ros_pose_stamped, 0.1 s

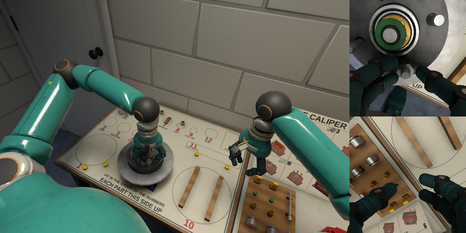R 424 -267 211, 0 0 -100, 55 84 -1, 28, tips 0 -23 145, 12 22 146, -12 22 146. L 359 30 133, 0 1 -100, 44 -90 -1, 22, tips 0 19 146, 12 -20 147, -12 -20 147. Base. Camera 24 -195 710, 68 28 -67, 42 -91 5
right_pose: {position: {x: 0.4237, y: -0.2665, z: 0.2106}, orientation: {x: -0.286, y: -0.958, z: 0.002, w: 0.002}}
right_gripper: {position: 0.0279}
right_thumb: {thumb_x: 0.0000, thumb_y: -0.0228, thumb_z: 0.1453}
right_index: {index_x: 0.0115, index_y: 0.0225, index_z: 0.1465}
right_middle: {middle_x: -0.0115, middle_y: 0.0220, middle_z: 0.1463}
left_pose: {position: {x: 0.3593, y: 0.0303, z: 0.1328}, orientation: {x: -0.975, y: -0.223, z: 0.000, w: 0.005}}
left_gripper: {position: 0.0219}
left_thumb: {thumb_x: 0.0000, thumb_y: 0.0192, thumb_z: 0.1455}
left_index: {index_x: 0.0115, index_y: -0.0198, index_z: 0.1466}
left_middle: {middle_x: -0.0115, middle_y: -0.0198, middle_z: 0.1471}
base: {forward: 0.0000, left: 0.0000, turn_left: 0.000}

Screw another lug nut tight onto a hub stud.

right_pose: {position: {x: 0.4235, y: -0.2665, z: 0.2106}, orientation: {x: -0.286, y: -0.958, z: 0.002, w: 0.002}}
right_gripper: {position: 0.0283}
right_thumb: {thumb_x: 0.0000, thumb_y: -0.0221, thumb_z: 0.1454}
right_index: {index_x: 0.0115, index_y: 0.0218, index_z: 0.1459}
right_middle: {middle_x: -0.0115, middle_y: 0.0219, middle_z: 0.1462}
left_pose: {position: {x: 0.3603, y: 0.0313, z: 0.1328}, orientation: {x: -0.886, y: -0.464, z: 0.001, w: 0.005}}
left_gripper: {position: 0.0174}
left_thumb: {thumb_x: 0.0000, thumb_y: 0.0152, thumb_z: 0.1455}
left_index: {index_x: 0.0115, index_y: -0.0158, index_z: 0.1466}
left_middle: {middle_x: -0.0115, middle_y: -0.0138, middle_z: 0.1471}
